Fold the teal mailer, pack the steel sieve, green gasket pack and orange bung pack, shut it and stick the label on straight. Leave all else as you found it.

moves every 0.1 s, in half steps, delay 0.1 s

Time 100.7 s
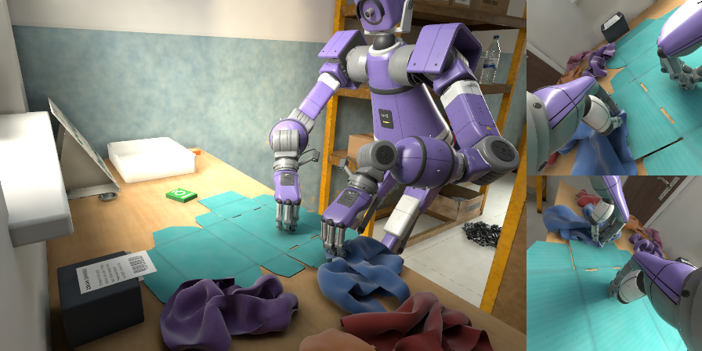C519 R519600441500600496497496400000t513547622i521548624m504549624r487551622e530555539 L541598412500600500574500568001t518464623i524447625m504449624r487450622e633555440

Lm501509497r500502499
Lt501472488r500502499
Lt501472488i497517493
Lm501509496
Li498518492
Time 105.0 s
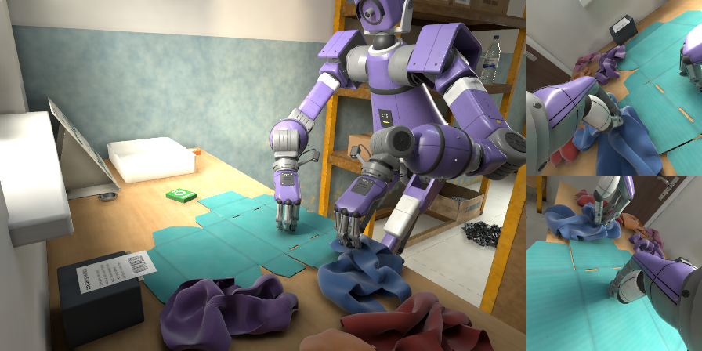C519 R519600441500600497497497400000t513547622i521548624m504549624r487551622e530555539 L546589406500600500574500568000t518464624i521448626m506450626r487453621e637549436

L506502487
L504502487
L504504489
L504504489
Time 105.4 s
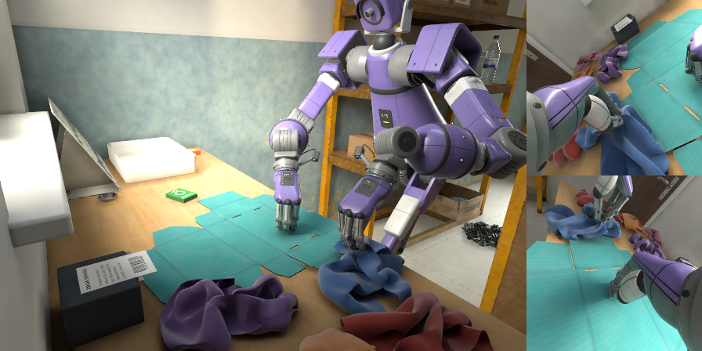C519 R519600441500600497497497400000t513547622i521548624m504549624r487551622e530555539 L548589403500600500574500568000t518464624i521448626m506450626r487453621e639549436

L506504487
L504502487
L504502487
L504502487
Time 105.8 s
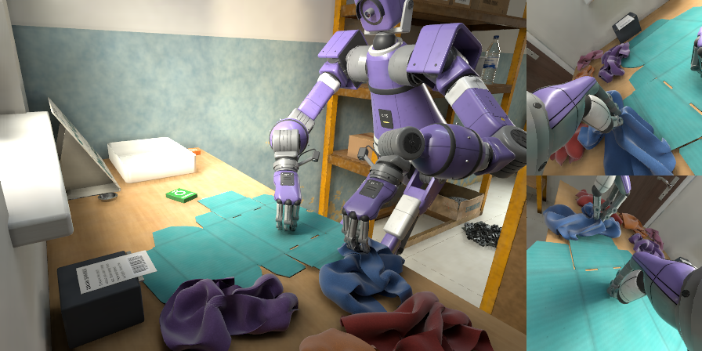C519 R519600441500600497497497400000t513547622i521548624m504549624r487551622e530555539 L549589401500600500574500568000t518464624i521448626m506450626r487453621e640548435

L506504487
L504504487
L504502487
L504502487
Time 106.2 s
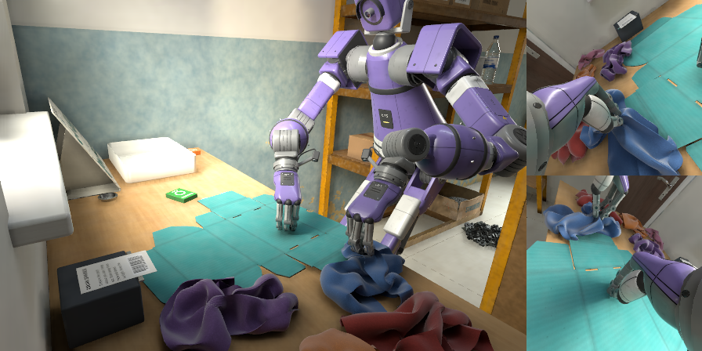C519 R519600441500600497497497400000t513547622i521548624m504549624r487551622e530555539 L551589399500600500574500568000t518464624i521448626m506450626r487453621e641547435

L504502487
L504502487
L504502487
L506502485
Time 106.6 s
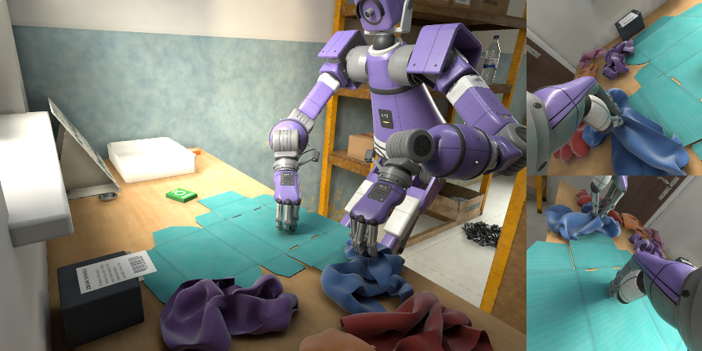C519 R519600441500600496497496400000t513547622i521548624m504549624r487551622e530555539 L552589398500600500574500568000t518464624i521448626m506450626r487452621e642546435

L506502485
L505500483
L504500483
L498504498500500500500m499511494
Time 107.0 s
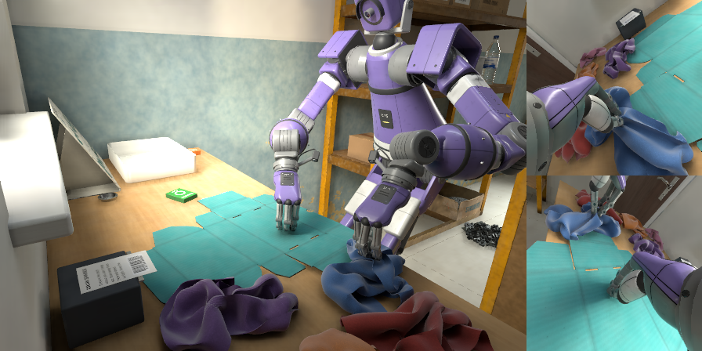C519 R519600441500600496497496400000t513547622i521548624m504549624r487551622e530555539 L553589396500600501574500568001t518465624i521448625m506450626r487452621e643546435

L494502503
hold
hold
hold
hold
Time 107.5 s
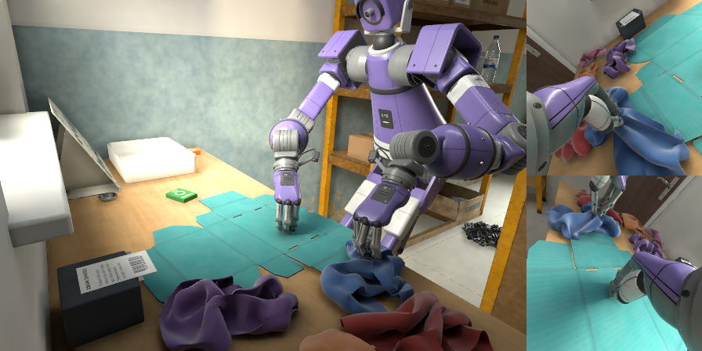C519 R519600441500600496497496400000t513547622i521548624m504549624r487551622e530555539 L553589396500600501574500567000t519465624i521448625m508450626r487452621e642546435

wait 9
L497502496
L498498500
L499496504
L499496506
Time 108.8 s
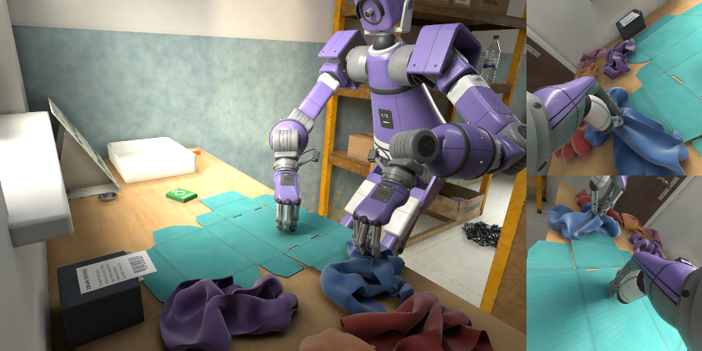C519 R519600441500600496497496400000t513547622i521548624m504549624r487551622e530555539 L553588397500600501574500567000t519465624i521448626m508450626r487452621e643546435

L499498506
L499498506
L499496508
L499496508500500500500
